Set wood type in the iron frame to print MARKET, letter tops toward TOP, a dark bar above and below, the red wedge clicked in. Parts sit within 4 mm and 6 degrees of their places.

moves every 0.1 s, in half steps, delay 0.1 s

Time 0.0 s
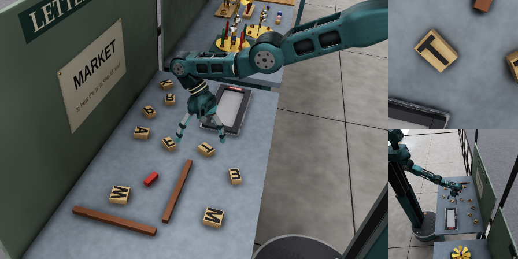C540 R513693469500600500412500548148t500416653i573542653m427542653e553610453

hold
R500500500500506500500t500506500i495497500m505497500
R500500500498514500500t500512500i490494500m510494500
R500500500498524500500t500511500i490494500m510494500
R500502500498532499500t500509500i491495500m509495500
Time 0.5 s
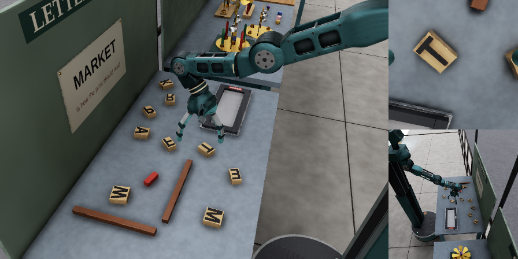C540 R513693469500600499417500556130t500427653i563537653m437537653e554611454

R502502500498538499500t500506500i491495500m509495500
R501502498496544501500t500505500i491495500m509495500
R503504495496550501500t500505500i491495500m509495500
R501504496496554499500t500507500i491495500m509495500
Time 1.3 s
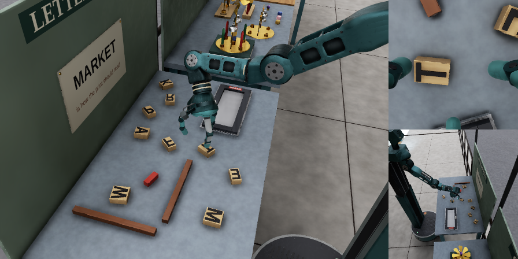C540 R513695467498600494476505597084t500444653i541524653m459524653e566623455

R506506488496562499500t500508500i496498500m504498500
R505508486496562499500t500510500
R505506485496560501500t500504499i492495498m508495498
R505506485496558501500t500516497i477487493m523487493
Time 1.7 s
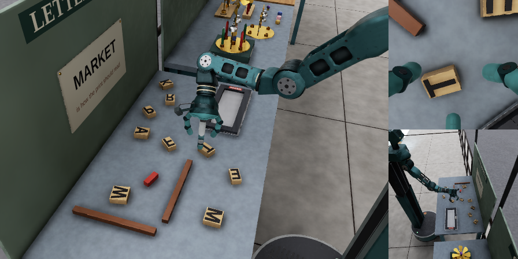C540 R514696464496600493520508598069t500455653i536521652m464521652e576632451

R507506484494556499500t500503499i498499499m502499499
R507506484496552499500t500499501i508504502m492504502
R505506485496546501500
R505506485498540500500
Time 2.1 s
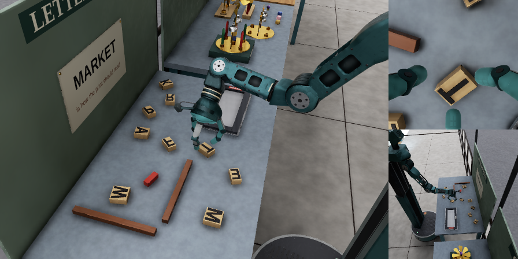C540 R515697461493599491554511583065t500458653i535520652m465520652e585638446

R504504489498534500500
R502502491498528500500
R503502493498518500500
hold
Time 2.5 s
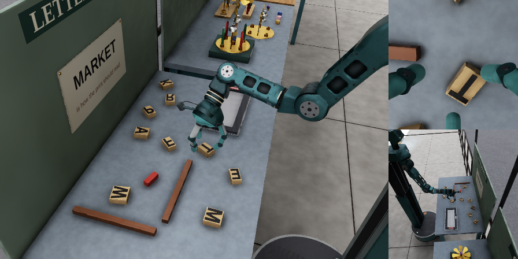C540 R516698459491599491570512570069t500457653i537521653m463521653e590641442

hold
hold
R498516500
R499532502t500503500i497498500m503498500
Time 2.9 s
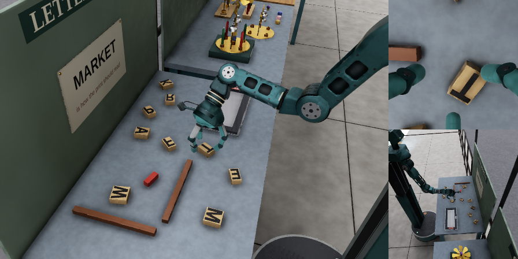C540 R516699459491599491570512570069t500457653i537521653m463521653e590641442

R500538502t500509500i492496500m508496500
R500532502502500500500t500513500i489494500m511494500
R500520500t500503499i498499499m502499499
Rt500502498i495497498m505497498
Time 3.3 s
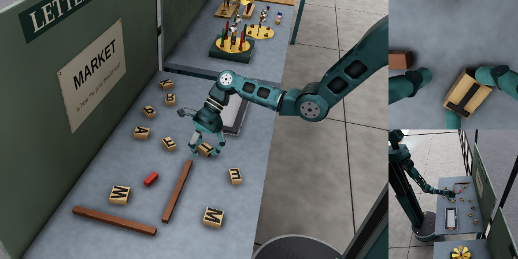C540 R516705459492599492570512570054t500467653i531518653m468518653e589641442

Rt500504498i491495497m510494497
Rt500507498i488493496m512493496
hold
hold
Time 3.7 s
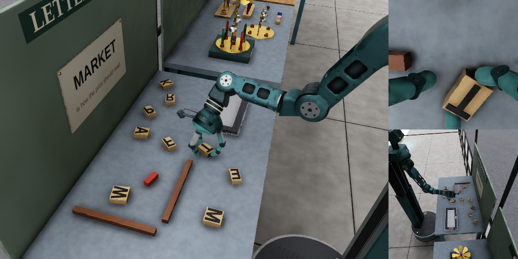C540 R516706459491599492570512570049t500473650i531518652m469518652e589641442

Ri489494497m511494497
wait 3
R500466502500498500500
R501434506500488500500
R507426521500460500500
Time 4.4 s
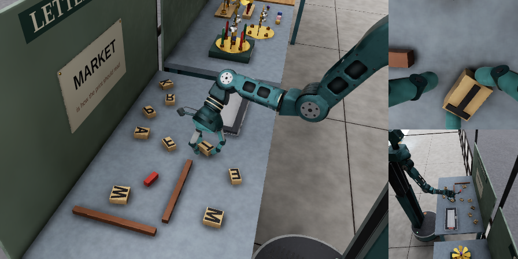C540 R516699459492599492568512573049t500473650i531518652m469518652e589641442

R514440536500430498500
R513462548500412500500
R504480554503404503500
R482494564515408511500
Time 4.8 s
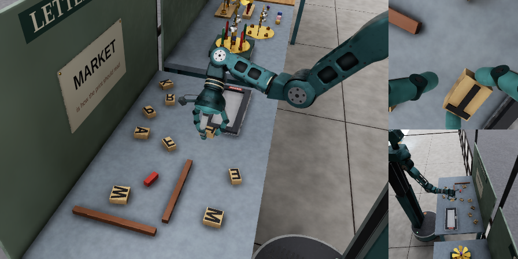C540 R518691468496599490518511598049t500473650i531518652m469518652e578632453

R462500573527414520500
R463506570534412521500
R477510561537408516500
R493510551532404507500
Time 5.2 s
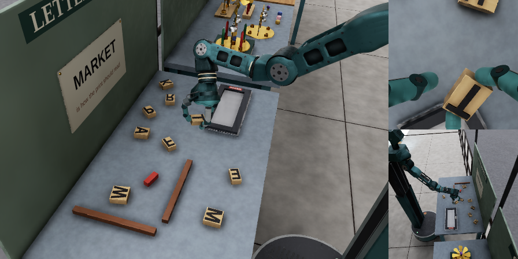C540 R511692483484599505456488589049t500473650i531518652m469518652e567621459

R508510541528404498500
R518508535522402489500
R529506526519402483500
R538502522513402476500
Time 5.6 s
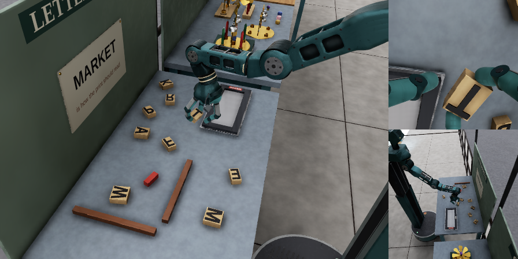C540 R515693490484598510409481538049t500473650i531518652m469518652e563618458

R547500516510404471500
R558496511502406465500
R567498507497408462500
R559504515496408466500
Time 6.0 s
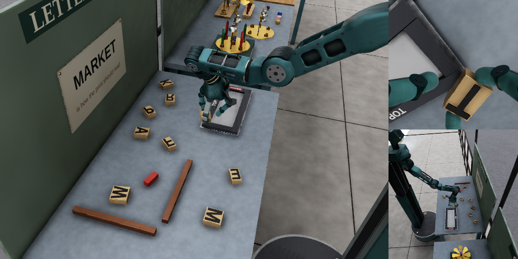C540 R526693493502600506404503471049t500473650i531518652m469518652e565623454

R545512524499406478500
R533514535500402490500
R528514541501404496500
R521508538502418500500
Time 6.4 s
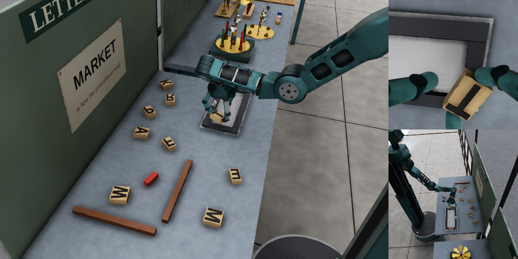C540 R534695500507599509445512418049t500473650i531518652m469518652e577634448

R515504527502440501500
R508502515500466502500
R501500506
R498500500500498500500
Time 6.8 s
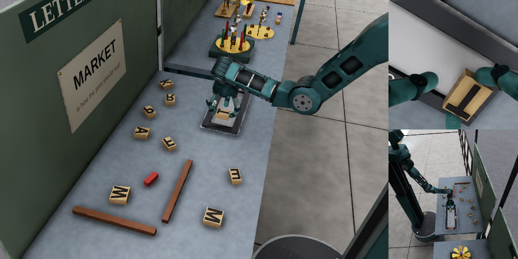C540 R536696504504599511470512405049t500473650i531518652m469518652e584638446

hold
hold
hold
hold
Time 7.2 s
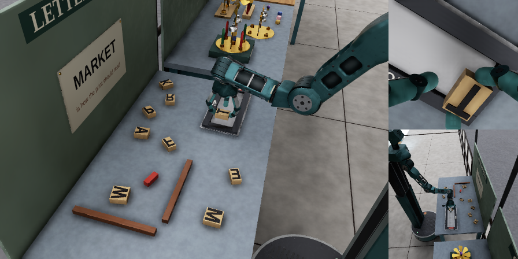C540 R536696504504599511470512405049t500473650i531518652m469518652e584638446

R500508498
R499518496502498500500
R499526496
R501530498
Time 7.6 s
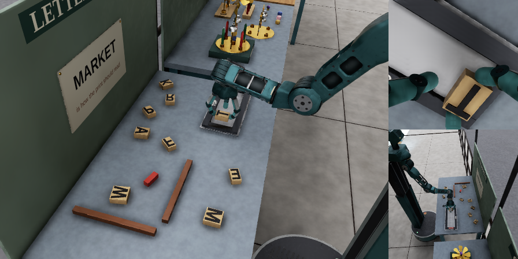C540 R536699503504599512471513405049t500473650i531518652m469518652e585638445

R500524500
R500516498
R498508499
R499506496
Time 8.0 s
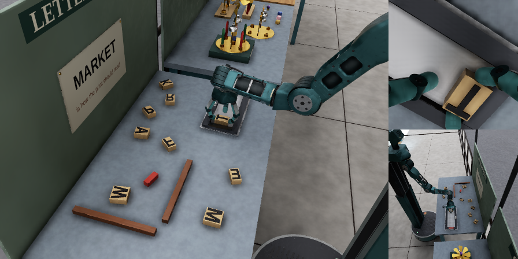C540 R536703503504599512471513405049t500473650i531518652m469518652e584638445

Rt500497501i493496498m507496498
Rt500491502i499500500m501500500
Rt500488502i504502500m496502500
Rt500490501i504502500m496502500
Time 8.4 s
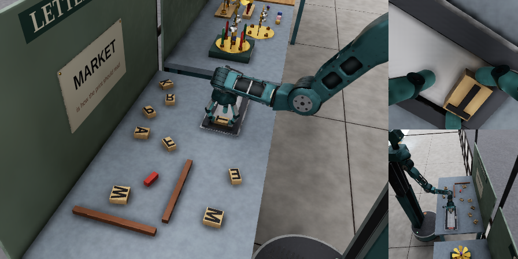C540 R536703503504599512471513405057t500465652i532519652m468519652e584638445

Rt500495501i504502500m496502500
Ri502501500m498501500
hold
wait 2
R501472496
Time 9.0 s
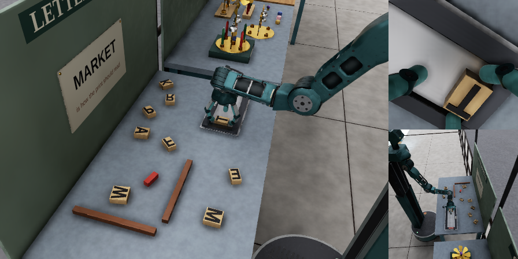C540 R536703503504599512471513405065t500460653i535520652m465520652e584638445

R501446487498496500500
R506448454498486500500
R513468417496474501500t500497500i502501500m498501500
R517490389494466501500
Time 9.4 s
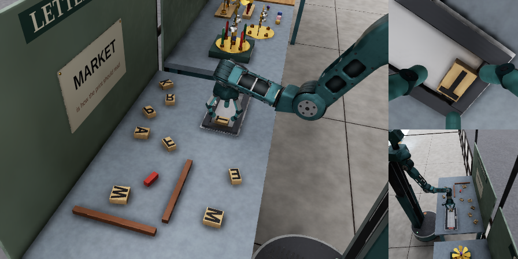C540 R537694494502599511480511403066t500459653i536521652m464521652e590642439

R517502379492462500500t500498500
R518510375492458500500
R518512375492454500500
R518514375492450500500
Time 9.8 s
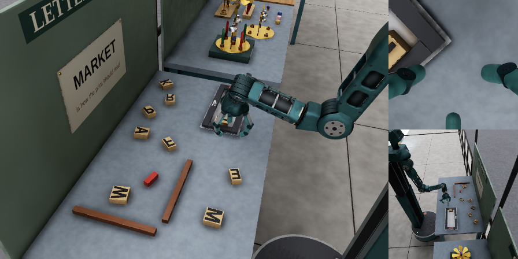C540 R541695468499600507510507401069t500457653i537521652m463521652e605647428

R516512375494448499500
R516512375493446497500
R515510379493446497500
R512510401493454497500
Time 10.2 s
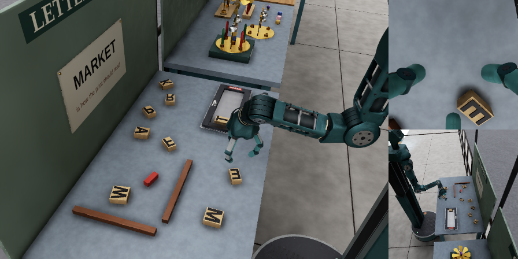C540 R544697443499600503546503411069t500457653i537521652m463521652e618648425

R508508428493466497500
R503506462496482499500
hold
R500500498
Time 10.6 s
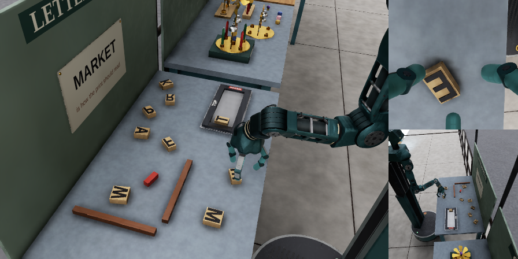C540 R546698433500600501560501420069t500457653i537521652m463521652e622648425

R500500500498500500500
hold
R500500500
R498502500
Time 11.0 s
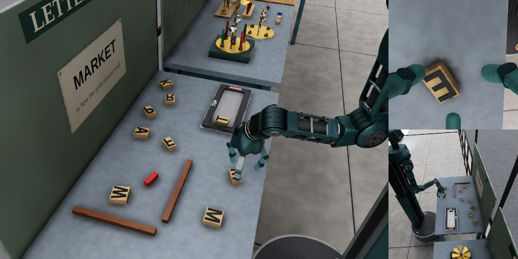C540 R546698433500600500560500420069t500457653i537521652m463521652e622648425

R498516500
R498530500t500503500i498499500m502499500
R498536500t500509500i493496500m507496500
R500530500t500512500i490494500m510494500
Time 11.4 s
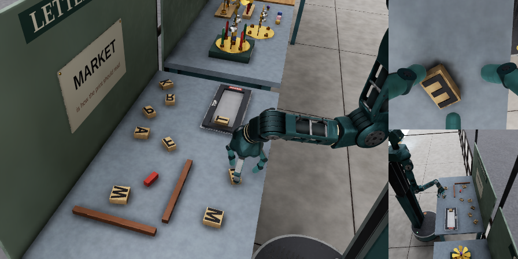C540 R545703433500600500560500420063t500461653i535520652m465520652e622648425

R500518500t500511500i490494500m510494500
Rt500502499i499500500m502499500
Rt500504498i498499499m506496498
Rt500508497i495497497m511494496
Rt500510497i493496497m512493496
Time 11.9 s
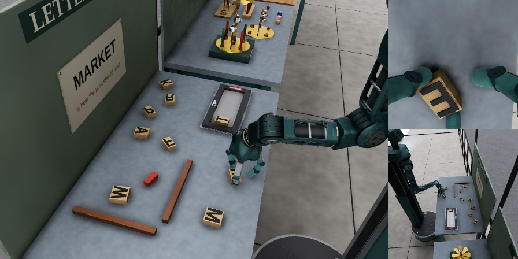C540 R545706433499600500560500420053t500465653i528516652m468518653e622648425

R500502500t500512497i493496498m513493496
Rt500511497
hold
hold
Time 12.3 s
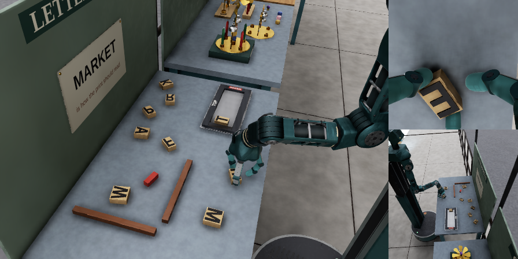C540 R545706433500600500560500420046t500466652i520512649m468518652e622648425

R500466502500504498500
R499434506501514498500
R495426524502544500500
R495446542500576500500
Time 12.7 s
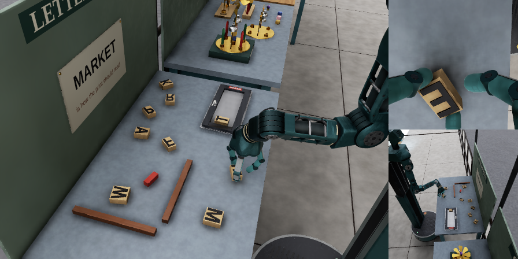C540 R545697434500600500554500416046t500466652i520511649m468518652e618648425

R494468553500594500500
R491488558500600500500
R480498562503600505500
R467498569505598511500
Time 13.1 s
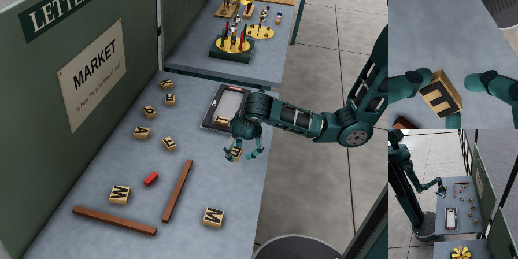C540 R544692445499600500490500401046t500466652i520511649m468518652e605647425

R444494585504594524500
R424492598504590536500
R420490605502590543500
R427492599498590544500
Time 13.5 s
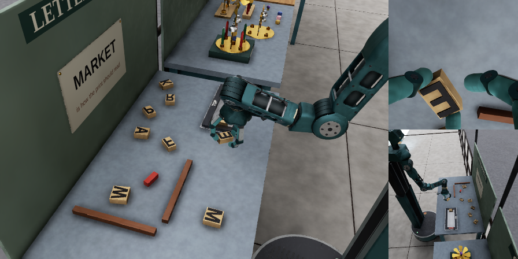C540 R531691463482598508431493428045t500466652i519511649m468518652e591643432

R441494590492592543500
R453496579485592542500
R466496565480592539500
R476498555477592534500
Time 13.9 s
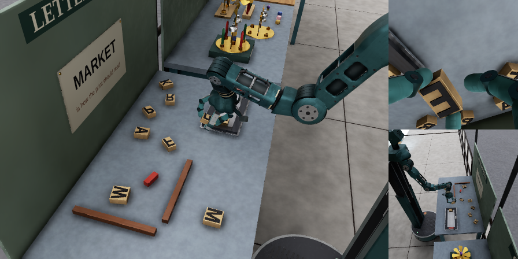C540 R518690481462590519408464486045t500466652i519511649m468518652e583639441

R488500546472594529500
R499502541469594524500
R512504534465594516500
R521502528462594511500
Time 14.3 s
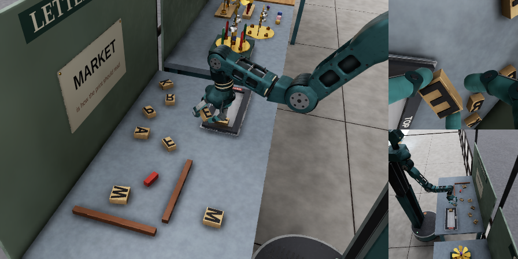C540 R516690491461588527429452552045t500466652i519511649m468518652e582636449

R532502521460594503500
R541504519458592497500
R555506514457590492500
R567508507456590486500
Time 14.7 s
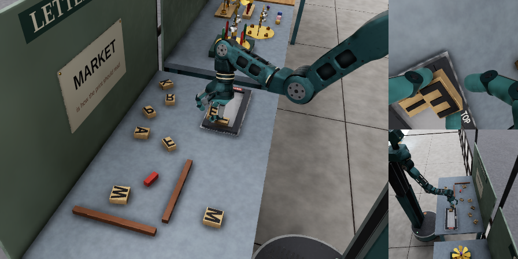C540 R524691495477595522481473594045t500466652i519511649m468518652e584634456

R575512503458590479500
R573516505464590476500
R546518522476594483500
R516516543490598494500
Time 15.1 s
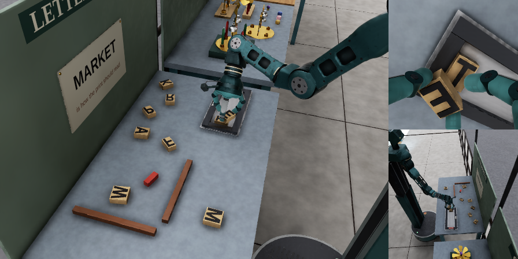C540 R539693496499600502542498591045t500466652i519511649m468518652e589635460

R499514558500602500500
R496508561502598501500
R496504552502582501500
R497502540502562501500
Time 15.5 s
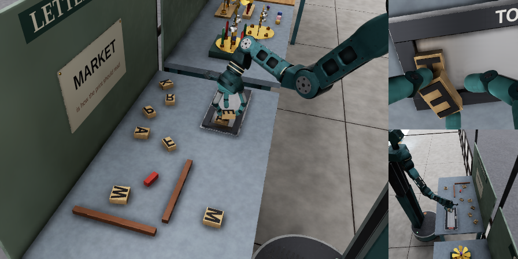C540 R539696507501600500591499542045t500466652i519511649m468518652e593636461

R499502521502536500500m514493496
hold
hold
R500498500
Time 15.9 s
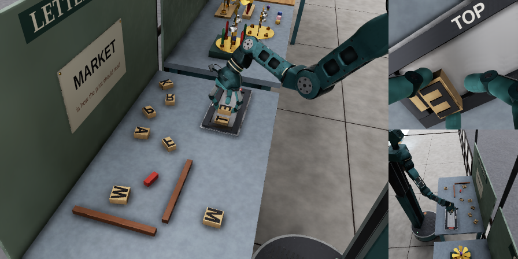C540 R538696511501600500598499521045t500466652i519511649m469518652e593636461

R500500500
R499508502500498502500
R499518502
R499526502500498502500
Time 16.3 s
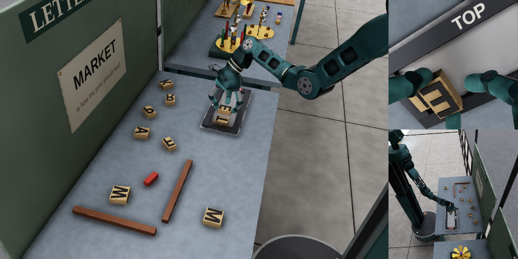C540 R538697511500600500597500522045t500466652i519511649m469518652e593636461

R498528500m514493496
R500524500m514493496
R500516498m514493496
R499510496m514494496
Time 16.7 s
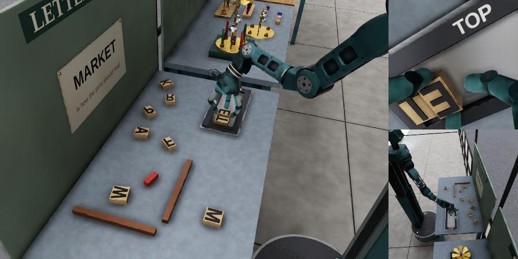C540 R538703511500600500597500523045t500466652i519511649m469518652e593635462

Rt500508498m511495497
R499502496t500503499m504498499
Rt500499500m499500500
Rt500499500i501501500m499501500
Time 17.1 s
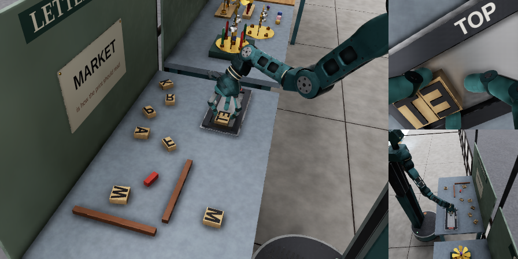C540 R538704511500600501597500523046t500465653i519511649m468519652e593636461

Rt500498500i502501500m499501500
Rt500498500i503502500m498501500
Rt500495500i507504501m496502500
Ri511506502m496502500
Rt500498500i511506503m498501500
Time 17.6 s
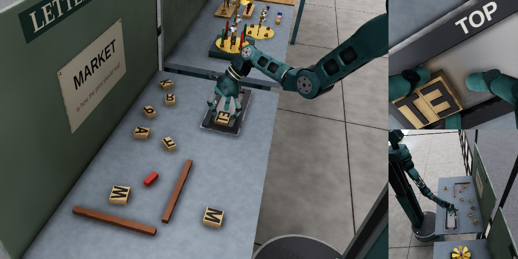C540 R538704511500600500597500523056t500460653i524514650m464521653e593636461

Rm501499500
Ri504503501
hold
Ri502501500
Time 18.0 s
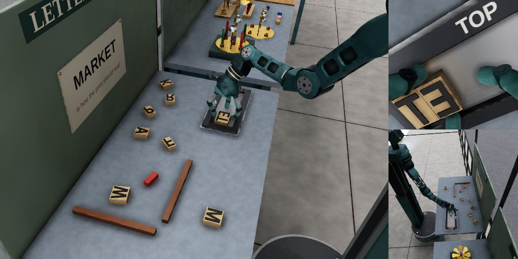C540 R538704511500600501597500523064t500459653i535520652m465520653e593636461

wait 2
R500482500
R500464500
R500458500
R500466500
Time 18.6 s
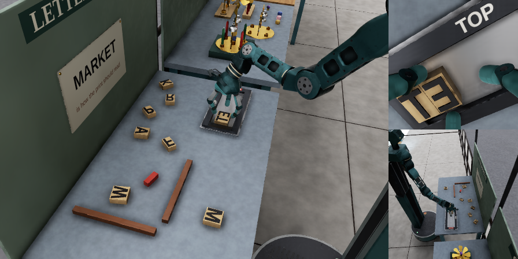C540 R538699511500600501597500523065t500459653i535520652m465520653e593636460

R500480500
hold
hold
R500500500
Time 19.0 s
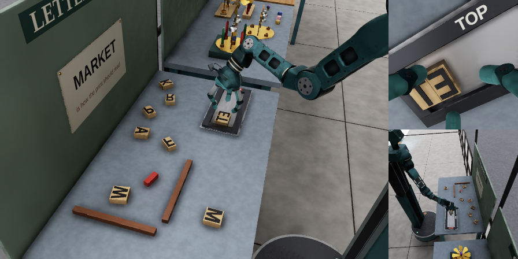C540 R538695511500600501597500523065t500459653i535520652m465520653e593636460

B501500500
B507500500
B520500500
B535500500
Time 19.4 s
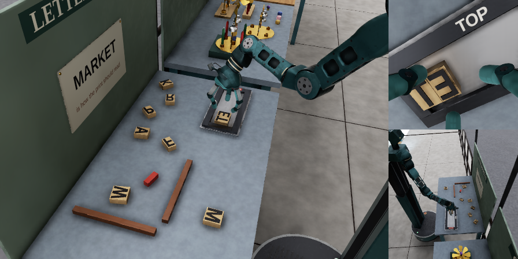C540 R536695512499600501597501523065t500459653i535520652m465520653e590636462

B548500500
B557500500
B562500500
B564500500
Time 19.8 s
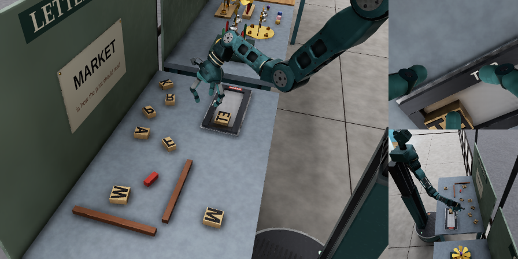C540 R515695523500600501597500523065t500459653i535520652m465520653e571636473

B561500500
B555500500
B545500500
B533500500
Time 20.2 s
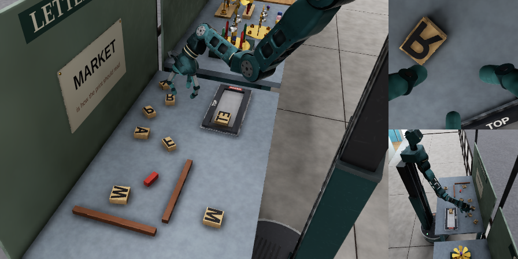C540 R495696534500600500597500523065t500459653i535520652m465520653e551636484

B518500500
hold
hold
hold
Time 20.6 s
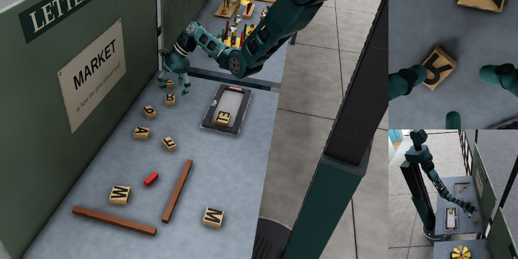C540 R491695536500600500597500523065t500459653i535520652m465520653e547636486

hold
hold
hold
hold
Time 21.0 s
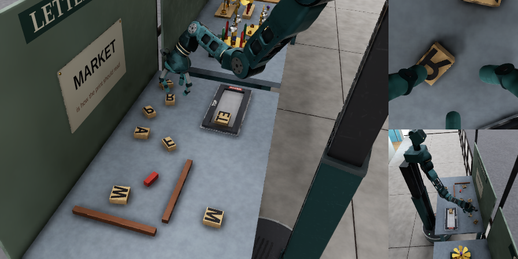C540 R491696536500600500597500523065t500459653i535520652m465520653e547636486

hold
hold
R499500502500472502500t500498500i502501500m498501500
R495504505499442502500
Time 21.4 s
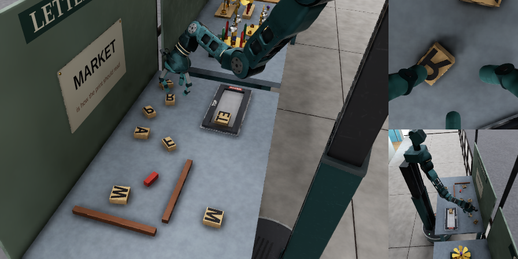C540 R492695536499600501596500529065t500459653i535520652m464521653e546635487

R502502500497418503500
R513498485497406503500
R526490469497398505500
R527484465501398504500
